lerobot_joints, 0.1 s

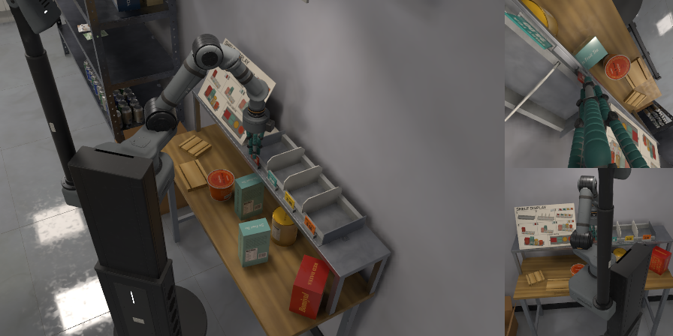R joints 9 55 29 113 -10 43 61, 370 -332 312, 1 0 -100, -68 73 -1, 18. Torso joints 940. Base. Camera -974 -605 1512, 72 15 -68, 24 -97 4
{"j1.pos": 9.2, "j2.pos": 54.7, "j3.pos": 29.4, "j4.pos": 113.0, "j5.pos": -10.1, "j6.pos": 43.2, "j7.pos": 61.1, "grip.pos": 14, "t1.pos": 939.8, "forward.pos": 0.0, "left.pos": 0.0, "turn_left.pos": 0.0}

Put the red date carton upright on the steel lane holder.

{"j1.pos": 11.7, "j2.pos": 55.6, "j3.pos": 23.5, "j4.pos": 114.8, "j5.pos": -8.1, "j6.pos": 47.0, "j7.pos": 52.7, "grip.pos": 14, "t1.pos": 939.8, "forward.pos": 0.0, "left.pos": 0.0, "turn_left.pos": 0.0}
